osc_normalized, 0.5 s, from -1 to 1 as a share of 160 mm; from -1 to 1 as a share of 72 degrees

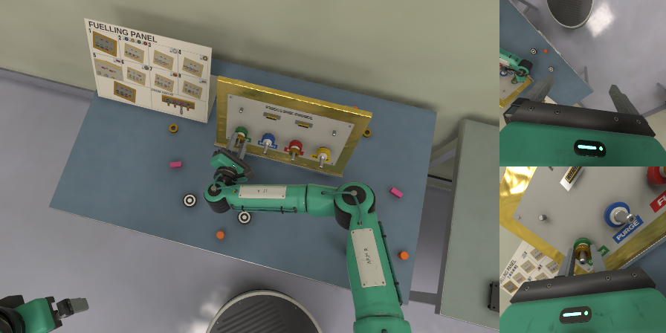R 740 -237 182, 72 -62 -29, -65 -49 -58, 30. L 440 238 634, 0 0 -100, 0 100 0, 110. Base. Camera 371 -102 1324, 24 -11 -97, -42 -91 0

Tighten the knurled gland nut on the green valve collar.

[-0.004, -0.002, -0.003, 0.596, -0.497, -0.243, 0.64, 0.000, 0.000, 0.000, 0.000, 0.000, 0.000, -1.00, 0.000, 0.000, 0.000]
